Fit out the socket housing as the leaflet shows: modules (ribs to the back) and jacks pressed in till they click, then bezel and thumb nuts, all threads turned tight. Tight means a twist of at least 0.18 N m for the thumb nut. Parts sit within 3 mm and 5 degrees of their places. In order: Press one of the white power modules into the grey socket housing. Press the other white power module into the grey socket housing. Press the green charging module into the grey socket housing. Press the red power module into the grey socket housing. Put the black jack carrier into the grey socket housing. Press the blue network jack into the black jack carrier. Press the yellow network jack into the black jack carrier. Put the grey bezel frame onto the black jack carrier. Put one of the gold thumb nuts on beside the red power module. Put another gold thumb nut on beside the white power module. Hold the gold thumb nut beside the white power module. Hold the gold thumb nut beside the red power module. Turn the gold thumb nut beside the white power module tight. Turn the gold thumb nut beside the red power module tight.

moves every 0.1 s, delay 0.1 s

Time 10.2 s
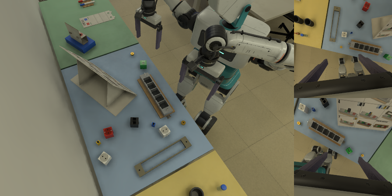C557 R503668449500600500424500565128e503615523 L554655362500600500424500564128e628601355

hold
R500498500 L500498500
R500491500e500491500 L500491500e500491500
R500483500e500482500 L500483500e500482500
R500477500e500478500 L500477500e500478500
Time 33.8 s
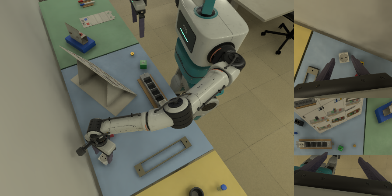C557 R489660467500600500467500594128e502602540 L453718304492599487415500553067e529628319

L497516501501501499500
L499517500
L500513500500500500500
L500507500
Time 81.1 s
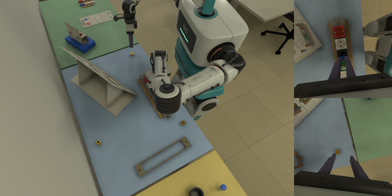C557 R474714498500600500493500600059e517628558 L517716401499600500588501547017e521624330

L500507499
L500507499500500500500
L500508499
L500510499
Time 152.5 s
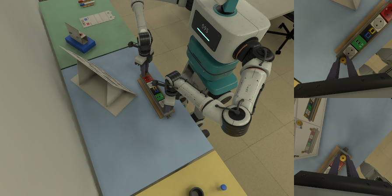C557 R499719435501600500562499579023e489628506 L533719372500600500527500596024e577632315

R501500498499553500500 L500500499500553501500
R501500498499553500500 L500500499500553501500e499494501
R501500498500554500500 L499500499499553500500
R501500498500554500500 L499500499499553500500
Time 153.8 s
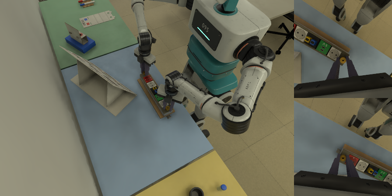C557 R499719435500600500573500431023e489630507 L533719372500600500593500463024e576629315

L499500499500513501500
L499500499500515500500
L499500499500516501500
L499500499500516501500
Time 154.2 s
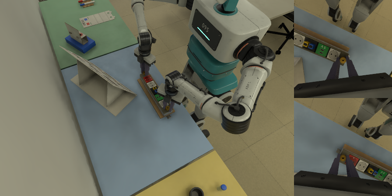C557 R499719435500600500573500431023e489630507 L533719372500600500586500449024e576629315

L499500499500515500500
L499500499500515500500
L499500499500516501500
L499500499500516501500
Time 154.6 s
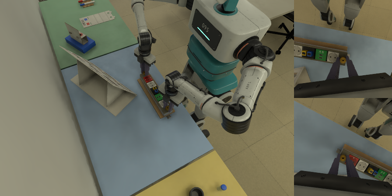C557 R499719435500600500573500431023e489630507 L533719372500600500572500430024e576628315

L499500500500515500500
L500500500500511500500
L500500500500507500500e498497502
L500500500500506500500
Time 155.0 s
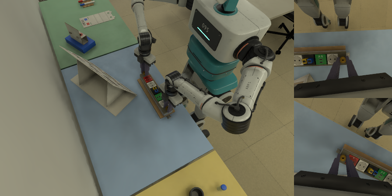C557 R499719435500600500573500431023e489630507 L532719372500600500555500417023e576628315

L500500500500506500500
L500500500500506500500
L500500500500506500500
L500500500500510500500
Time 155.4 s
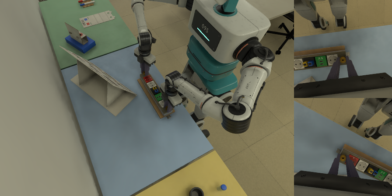C557 R499719435500600500573500431023e489630507 L532719372500600500548500412023e576628316

L500500500500513500500
L500500500500511500500
L500500500500508500500
L500500500500507500500
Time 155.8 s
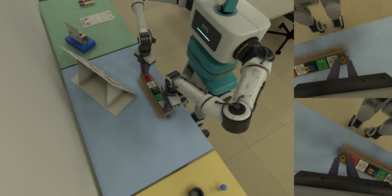C557 R499719435500600500573500431023e489630507 L532719372500600500535500406023e576628316

L500500500500507500500
L500500500500506500500
L500500500500506500500
L500500500500506500500
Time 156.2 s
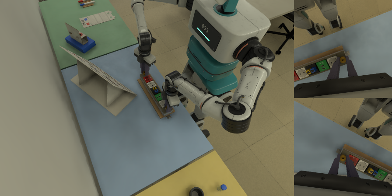C557 R499719435500600500573500431023e489630507 L532719372500600500527500404023e576628316

L500500500500506500500
L500500500500507500500
L500500500500507500500
R500500500500500500500 L500500500500499500500
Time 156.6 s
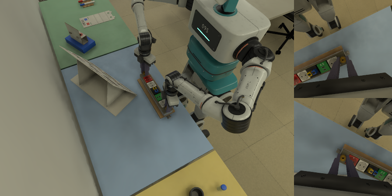C557 R499719435500600500573500431023e489630507 L532719372500600500519500402023e576627316

hold
hold
hold
hold
R500500500500507500500
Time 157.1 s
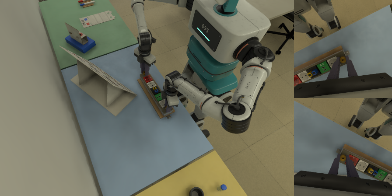C557 R499719435500600500573500431023e489630507 L532719372500600500519500402023e576628316

R500500500500514500500
R500500500500517500500
R500500500500517500500
R500500500500517500500
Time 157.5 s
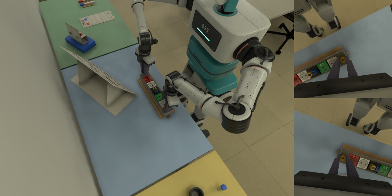C557 R499719435500600500560500420023e489631507 L532719372500600500519500402023e576628316

R500500500500517500500
R500500500500517500500
R500500500500518500500
R500500500500518500500
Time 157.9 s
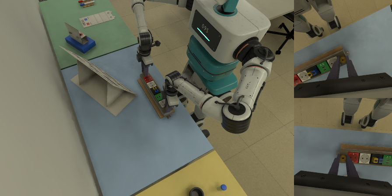C557 R499719435500600500538500408023e489632507 L532719372500600500519500402023e576628316

R500500500500517500500
R500500500500513500500
R500500500500509500500e499496499
R500500500500507500500
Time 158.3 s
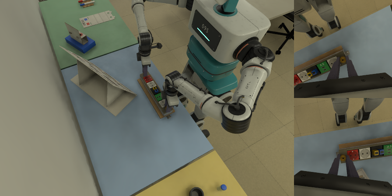C557 R499719435500600500517500401023e489632508 L532719372500600500520500402023e576628316

R500500500500498500500
hold
R500500500500498500500
hold
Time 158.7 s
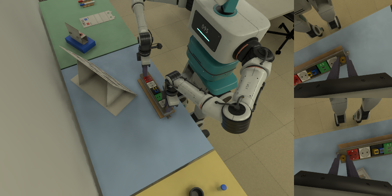C557 R499719435500600500515500401023e489631507 L532719372500600500520500402023e576628316

hold
R500500500500504500500
R500500500500510500500
R500500500500514500500
R500500500500499500500
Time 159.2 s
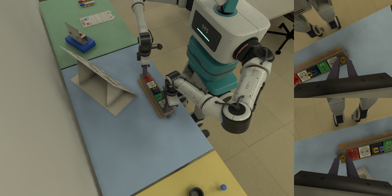C557 R499719435500600500507500400023e489632507 L532719372500600500520500402023e576628316

R500500500500494500500
hold
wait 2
R500500500500499500513 L500500500500500500513
hold
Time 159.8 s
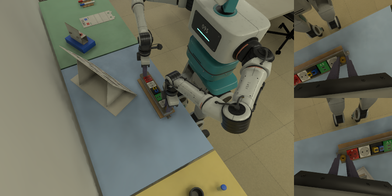C557 R499719435500600500509500400023e489632507 L532719372500600500520500402023e576628316

hold
hold
hold
hold
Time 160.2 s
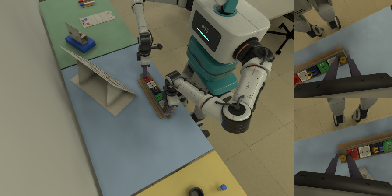C557 R499719435500600500510500400036e489632507 L532719372500600500520500402036e576628316

hold
R500496500 L500496500
R500490500 L500490500
R500480501 L500480499
R499469502 L501469498
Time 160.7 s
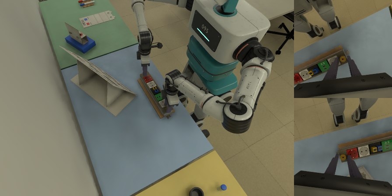C557 R499716435500600500510500400036e489631508 L532716372500600500520500402036e576627315

R494462509 L503462490
R489461518 L506461479
R485468525 L509468472
R482479528e512490529 L510479468e532492488
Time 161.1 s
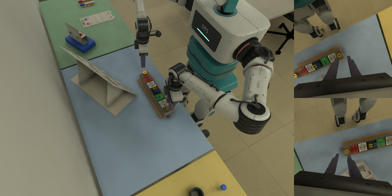C557 R495700441499600499510500400036e491624514 L534700366499600500520500402036e583620312

R485489524 L508489473e526495491
R490495516 L505496482
R494499508 L503499490
R497500503
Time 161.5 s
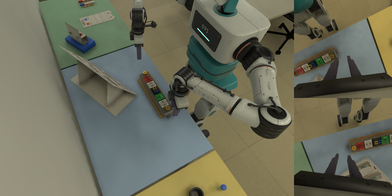C557 R490695450500600500510500400036e495622525 L537696356500600500520500402036e595618308

hold
hold
hold
hold
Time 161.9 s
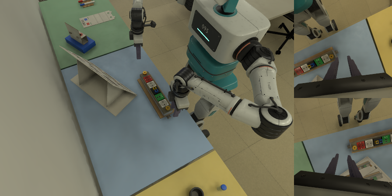C557 R489695450500600500510500400036e496622525 L538695355500600500520500402036e596618308

hold
hold
hold
hold
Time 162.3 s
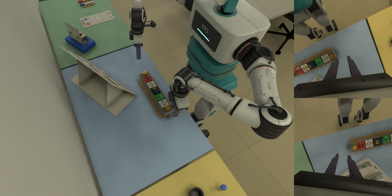C557 R489695450500600500510500400036e496622525 L538696355500600500520500402036e595618308

hold
hold
hold
hold
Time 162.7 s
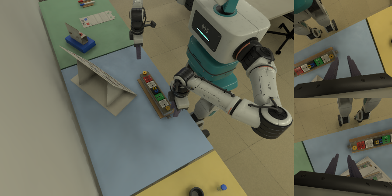C557 R489695450500600500510500400036e496622525 L538696355500600500520500402036e595618308

done
